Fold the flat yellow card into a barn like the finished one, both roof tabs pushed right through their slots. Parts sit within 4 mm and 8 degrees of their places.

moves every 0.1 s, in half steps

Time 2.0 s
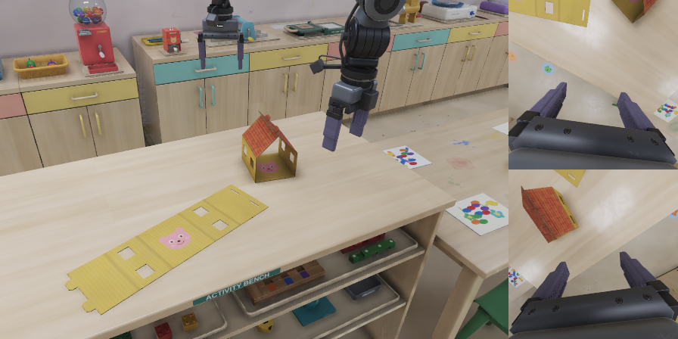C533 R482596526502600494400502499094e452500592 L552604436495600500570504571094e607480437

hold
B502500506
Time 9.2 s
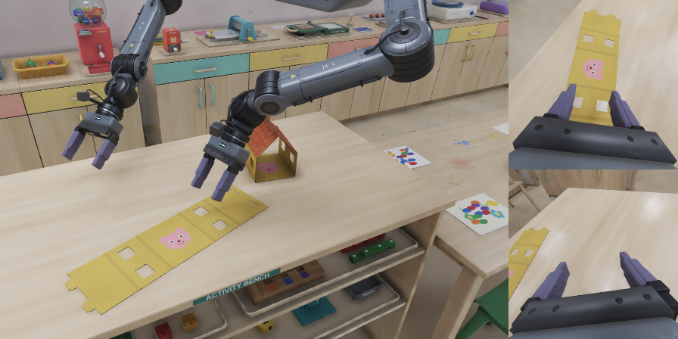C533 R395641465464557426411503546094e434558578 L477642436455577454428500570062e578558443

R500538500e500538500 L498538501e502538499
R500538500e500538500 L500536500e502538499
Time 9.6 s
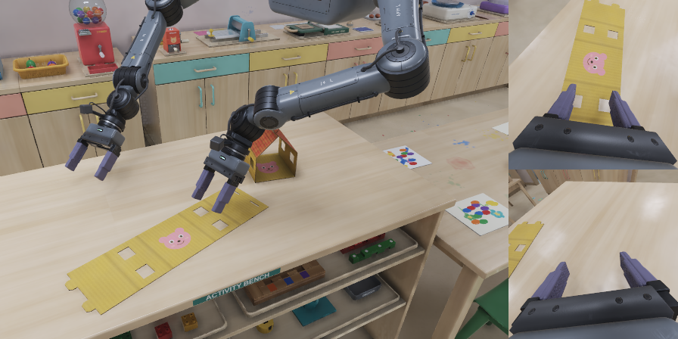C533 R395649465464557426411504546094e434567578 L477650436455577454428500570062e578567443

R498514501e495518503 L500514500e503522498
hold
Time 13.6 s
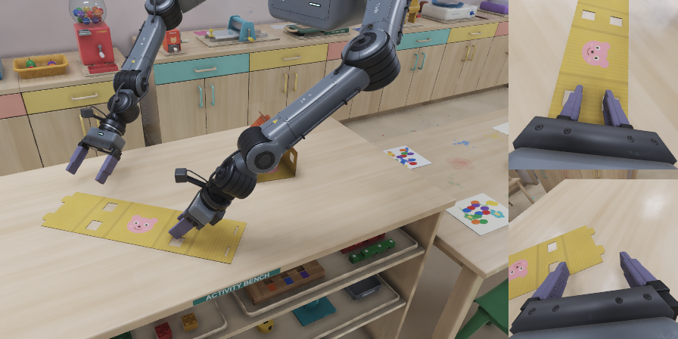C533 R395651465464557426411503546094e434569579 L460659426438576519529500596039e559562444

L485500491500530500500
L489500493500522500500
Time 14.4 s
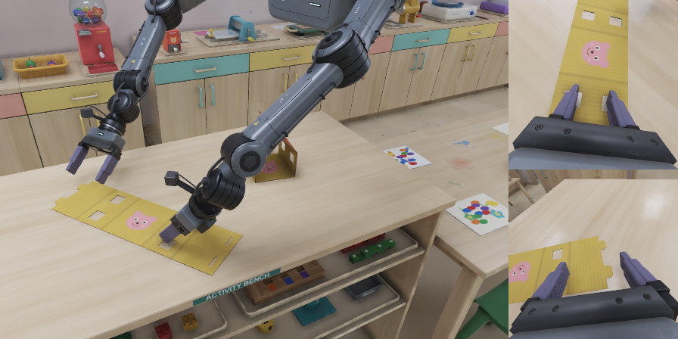C533 R395651465464557426411503546094e434569579 L458659425443576530546500589052e548564450

L500498500
L500480500
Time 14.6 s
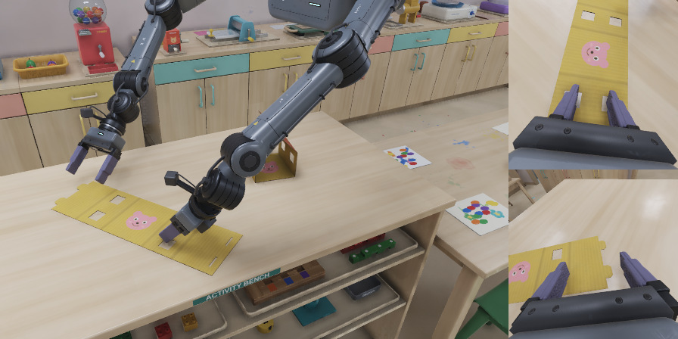C533 R395651465464557426411503546094e434569579 L458659425443576530546500589052e548564450

R500498500 L502460499500498500500
L507460496500488500500
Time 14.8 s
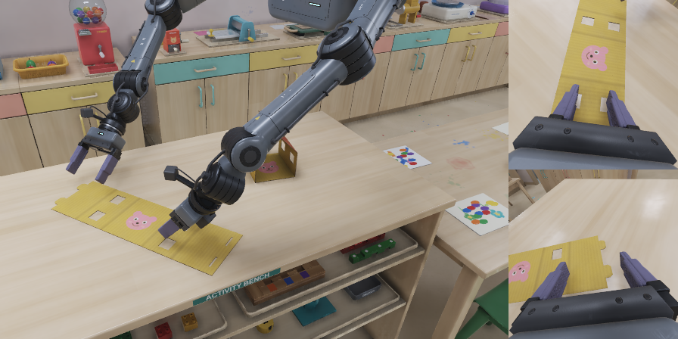C533 R395651465464557426411503546094e434569579 L458655425443576530546500589052e551560447

L511470495499478503500
R501500502 L517484496499472506500
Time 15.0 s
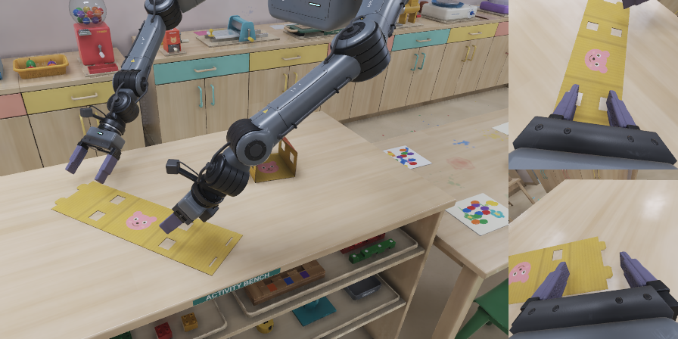C533 R394651465464557426411504546094e433569579 L459651424440576525538501592052e557558444

R501498502 L518492495500466507500
L518496495500464507500
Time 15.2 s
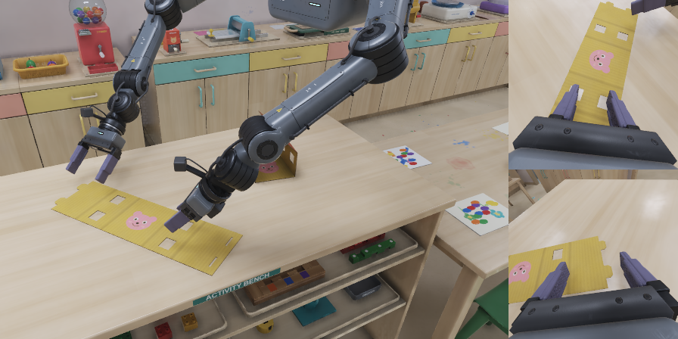C533 R395650465464557426411504546094e433569579 L461650424435574516526502597052e565558441

L519498493498464508540
R500498500 L520498494498464508540
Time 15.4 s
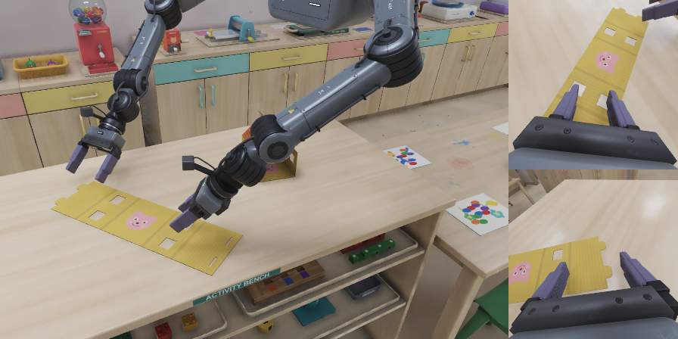C533 R395650465464557426411503546094e433569579 L463650423431572506512503599052e572559440

L520498494500464507540
R500498500 L520500494500464507540
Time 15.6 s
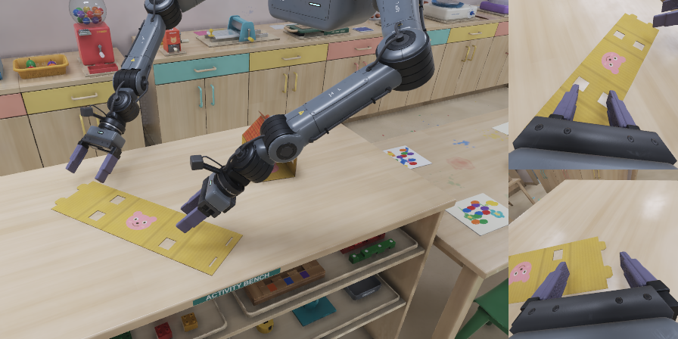C533 R395650465464557426411504546094e433569579 L465650422429571496498503600052e577560440

L520500494499466506540
R500498500 L522498493499466506531
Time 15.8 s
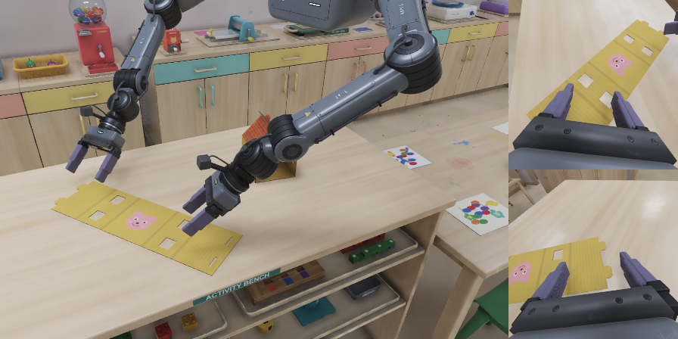C533 R395650465464557426411503546094e433568579 L468650422429569486484504599078e581562440

R500498500 L522498493498464508500e524506501
L523500495498464508500
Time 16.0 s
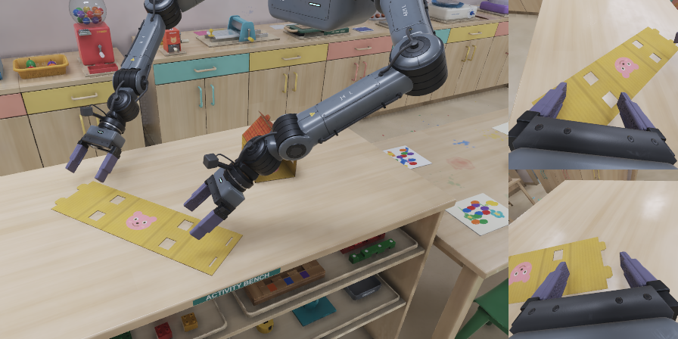C533 R395650465464557426411503546094e433568579 L470649421430567476471503596094e584563440

R500498500 L525498494499464506500
L525498494499464506500
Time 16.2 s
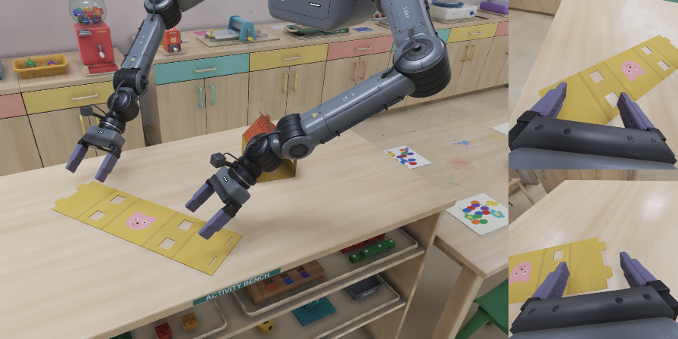C533 R395650465464557426411503546094e433568579 L473649420432565466457503590094e586564440

R499498498 L523498495500464507500
R500498500 L523498495500464507500
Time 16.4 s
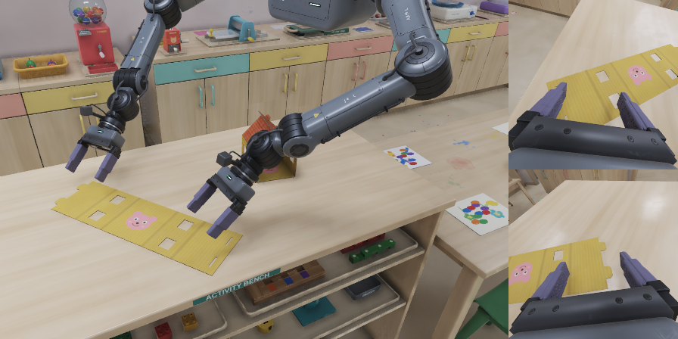C533 R395649465464557426411503546094e433568579 L476649420436563457445502584094e587566441

L525498494497464507500
R500498500 L526500496497464507500
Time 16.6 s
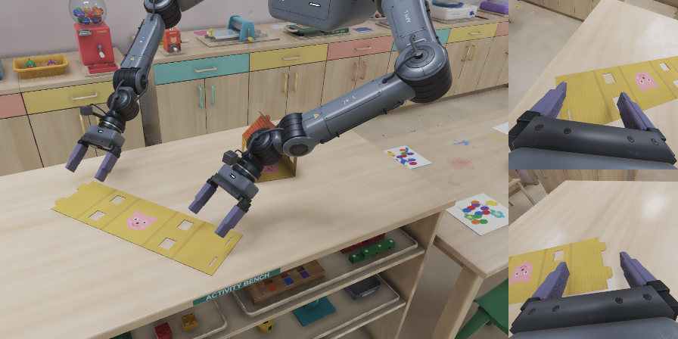C533 R395649465464557426411504546094e433568580 L479649419441561447434501575094e588567442

R500498500 L526500496499466506500
R500498500 L526498496499466506500
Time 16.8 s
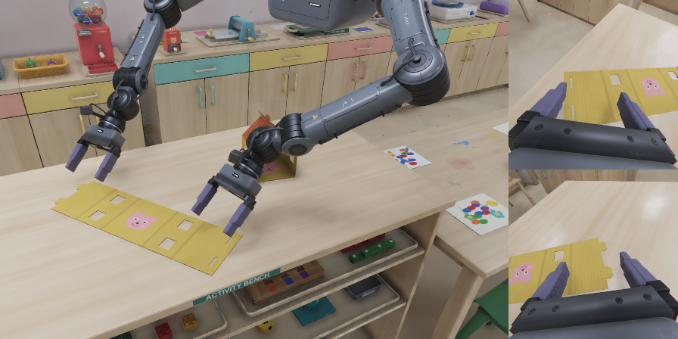C533 R395649465464557426411504546094e433568580 L482649419447560440424499565094e588569443

R500498500 L525496494497464507500
L521500496499472506500
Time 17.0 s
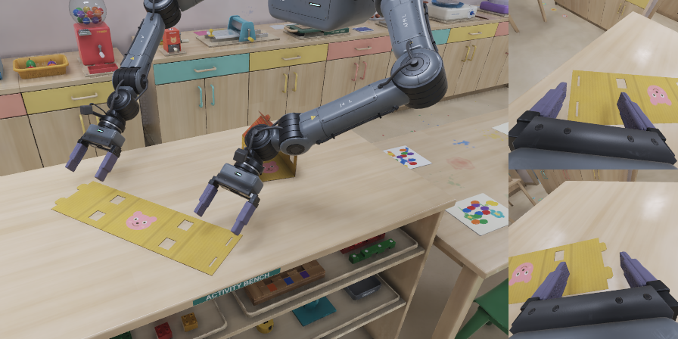C533 R395649465464557426411504546094e433568580 L484648418455558432416498554094e587571444

R498498501 L513500499500480504500
L509500499
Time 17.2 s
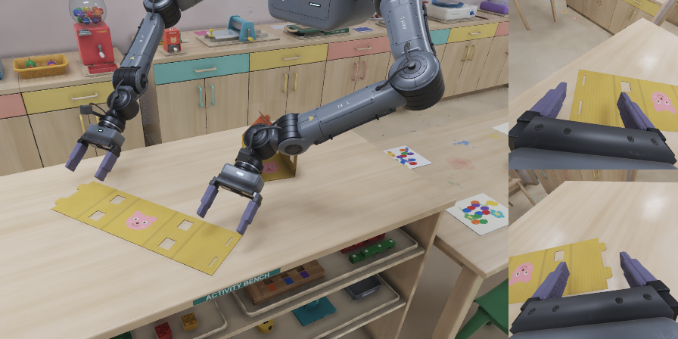C533 R395648465464557426411503546094e432568580 L486648418459557429412496547094e587573444

hold
hold
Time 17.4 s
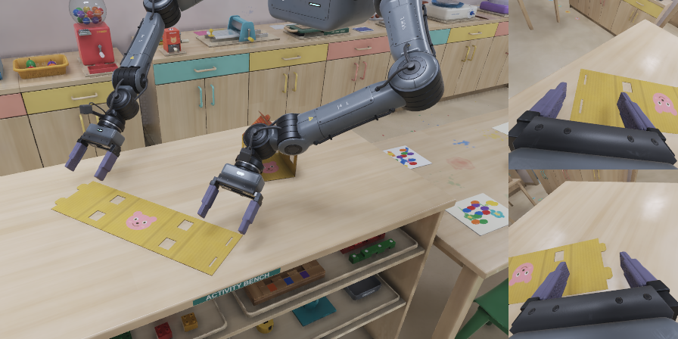C533 R395648465464557426411504546094e432568580 L487648418460557429412496547094e587573444

hold
R501510497 L498510501499498498500
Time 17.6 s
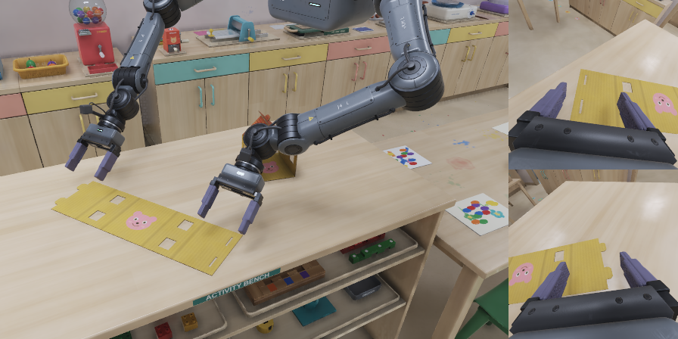C533 R394649465464557426411503546094e432568580 L487648418460557428412496546094e587573444

R502522496 L497522502
R504532495500498500500 L495532503500498500500
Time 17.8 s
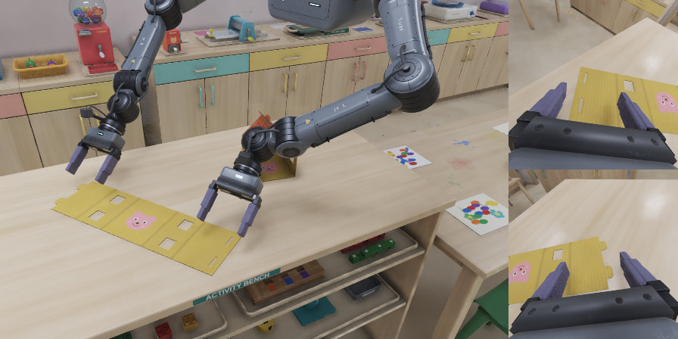C533 R395652465464557426411503546094e434569578 L486651418461557428411497546094e585574445

R503538493 L495536503500498500500
R506532494 L495530503500498500500
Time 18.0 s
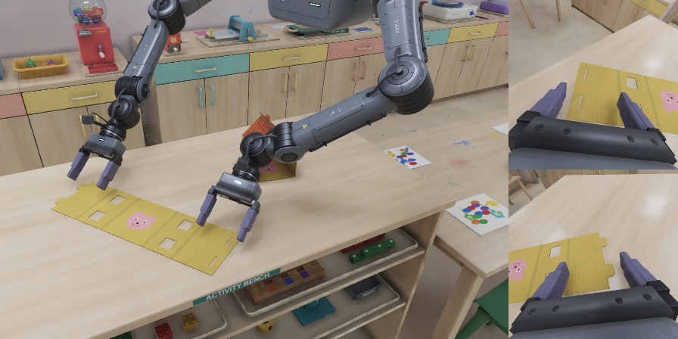C533 R395656464465557426411503545094e436572576 L485655418461557428411497545094e583576446

R505522497 L497520502
R503514498 L498514501
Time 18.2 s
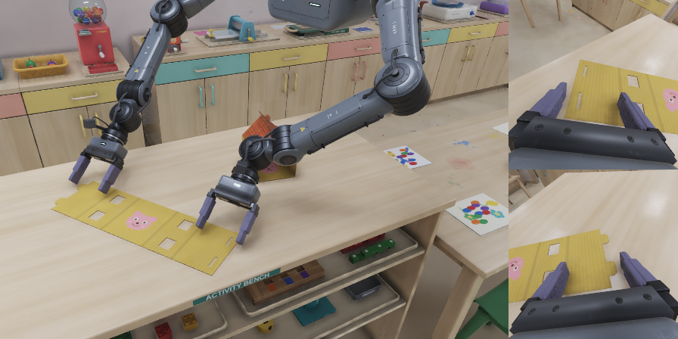C533 R396658464465557426411503545094e438574575 L485657418462557427411497545094e581577447

R503510498 L497512502
R505506497 L493506504
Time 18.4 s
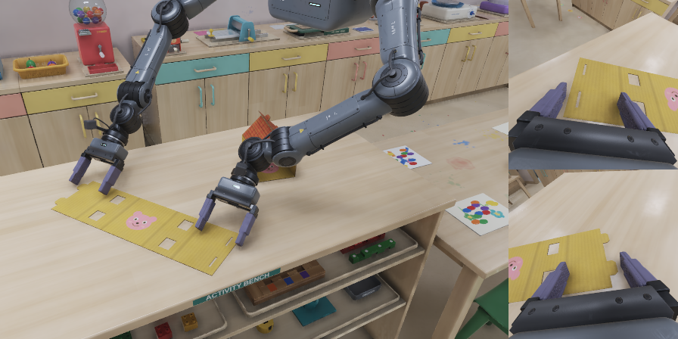C533 R396658464464557426411503545094e439574574 L485658419462557427410497544094e581577447

R510506496 L490502504
R513504494 L489502505
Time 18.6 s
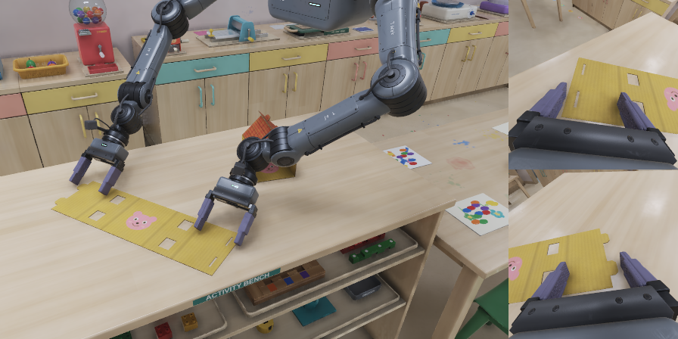C533 R396658463464557426411502546094e439574574 L484658419462557427410497544094e580578448

R515504493 L492500505
R511500495 L495498503
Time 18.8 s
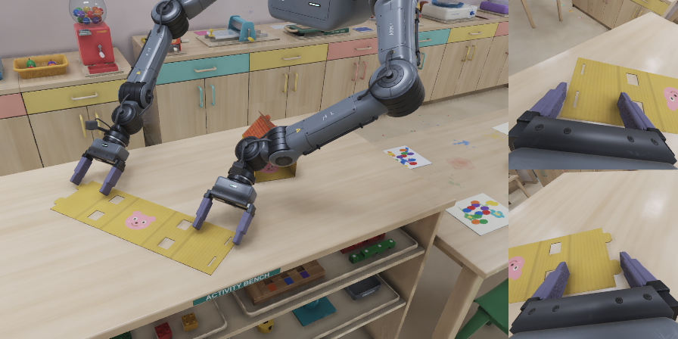C533 R397658463464557427411502546094e439574574 L483658419462557427410497544094e579578448

R510496496499498498500 L498492501
R510486496502498503500 L495482503498500497500
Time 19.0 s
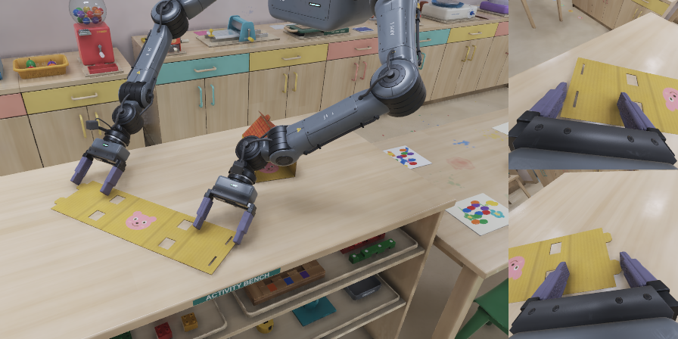C533 R397658463464557427411502546094e439574574 L484657419463557427410498544094e579578448

R508478495506498510500 L492476505495502489500
R510474494509498518500 L487472506491502482500
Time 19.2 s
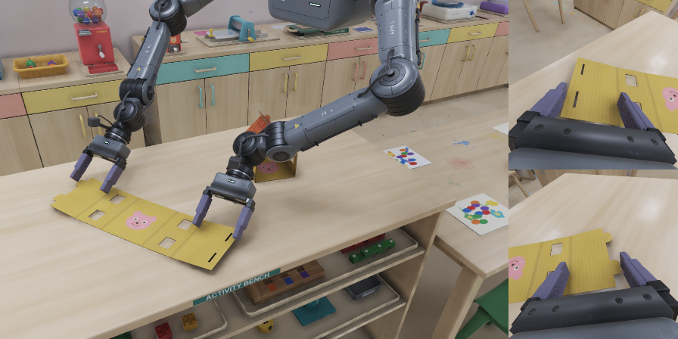C533 R397655463460557428411495546094e438572574 L483655420466557425410505544094e579577447

R516476492511498524500 L485472507487500475500
R521478492514498526500 L483474511487500473500
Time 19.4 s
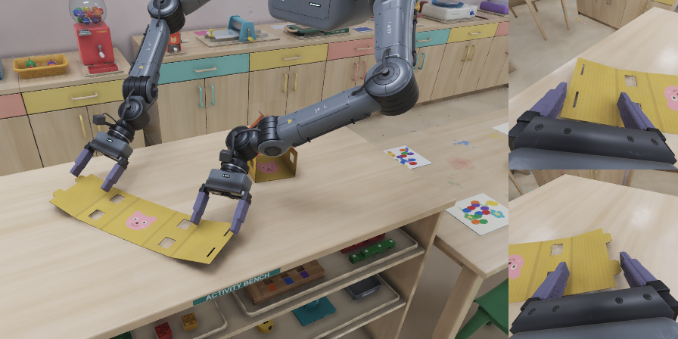C533 R398652462454556431412484545094e437570574 L482652420473556422411517543094e576577448

R522480491514498526500 L480478510488502474500
R520484490511498521500 L482482509489502479500
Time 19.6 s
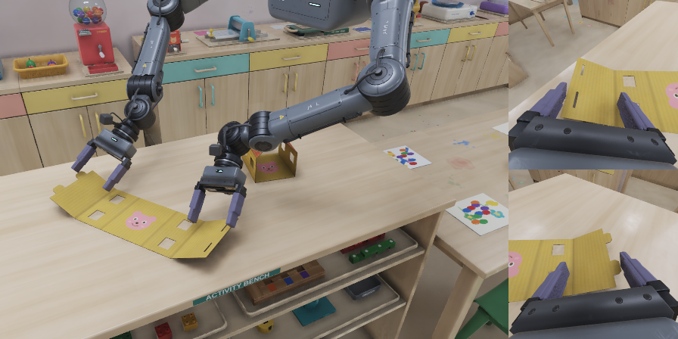C533 R400650461448555434415472544094e437568572 L480650421478555419414528542094e572578449

R516492492507498512500 L488488507493502485500
R508500497500498500500 L495498503500502500500
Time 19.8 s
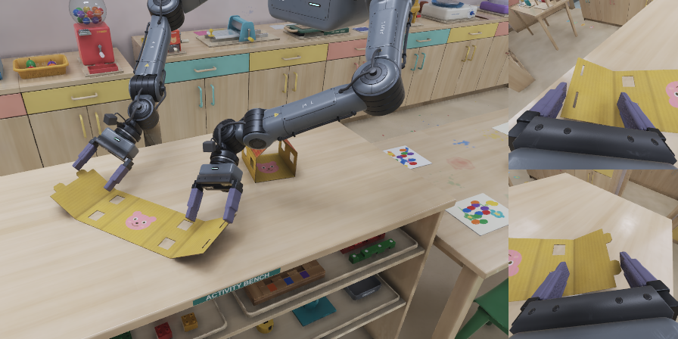C533 R401649461446554435416468543094e437568571 L479649421480554418415532542094e570578450

R502506499493498485500 L504506500507502515500
R495514503488498474500 L510512496513502525500
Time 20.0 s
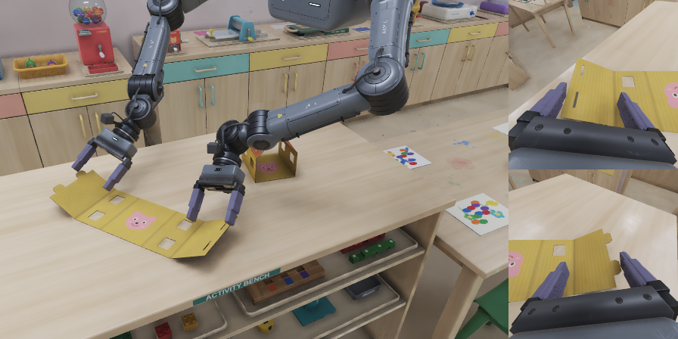C533 R400650461450555433414476544094e437568572 L480650421476555420413525543094e571578449

R494518506484498467500 L511516495518500531500
R494518506484498467500 L512516497516500533500
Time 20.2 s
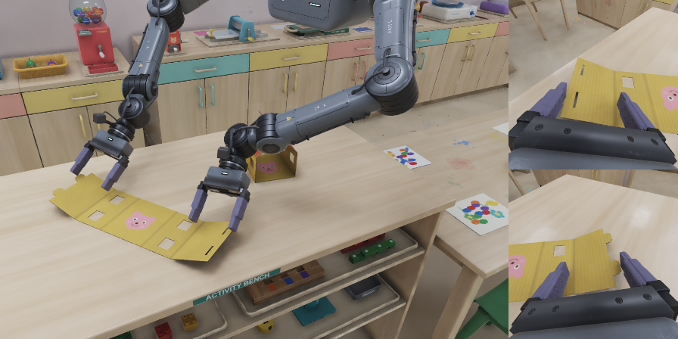C533 R398652462458557430411489545094e436569574 L482651420470557424411511544094e576577448

R494514506486498474466 L511516498513500527470
R488510507490500480500 L515510493510500520500
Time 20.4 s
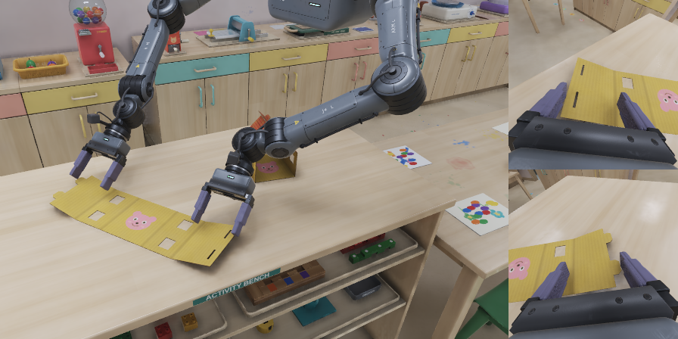C533 R398654463463557427410500544094e436571576 L483653420464557426410500544094e579576447

R480506510494500487500 L520506490506500513500
R473508513496500493500 L525508487502500506500
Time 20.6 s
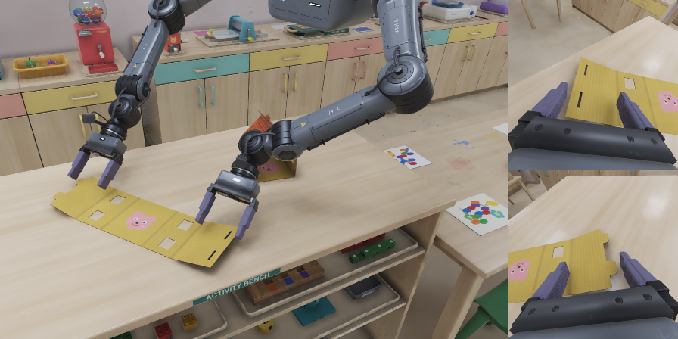C533 R395654464466557425410504544086e436572576 L486654418462557427410496544084e582575446

R475514513 L523512488502500503500
R485510510 L513510494
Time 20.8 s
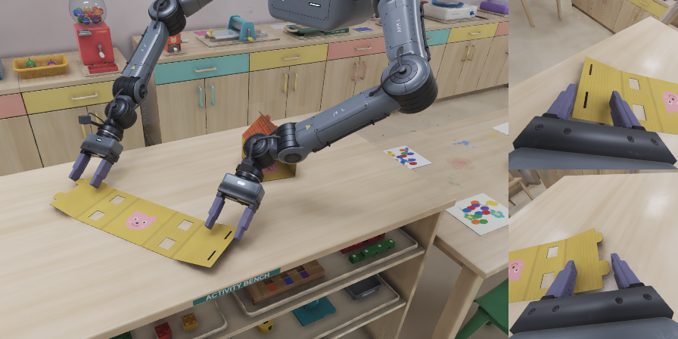C533 R393656465466557425410505544060e437573577 L488655417461557428411495544064e584575446

hold
R497498499
